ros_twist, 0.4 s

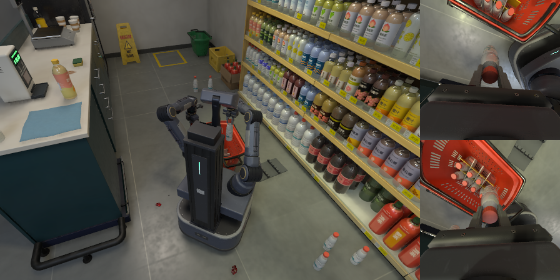R 489 101 582, 0 -1 -100, -12 -99 1, 31. L 323 340 581, 0 0 -100, -50 -87 0, 31. Base. Camera -890 -362 1664, 68 31 -66, 42 -91 0

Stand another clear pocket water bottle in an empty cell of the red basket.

right_twist: {linear: {x: -0.039, y: 0.030, z: -0.149}, angular: {x: 0.00, y: 0.00, z: 0.00}}
right_gripper: {position: 0.022}
left_twist: {linear: {x: 0.000, y: 0.000, z: 0.000}, angular: {x: 0.00, y: 0.00, z: 0.00}}
left_gripper: {position: 0.022}
cmd_vel: {linear: {x: 0.000, y: 0.000}, angular: {z: 0.000}}
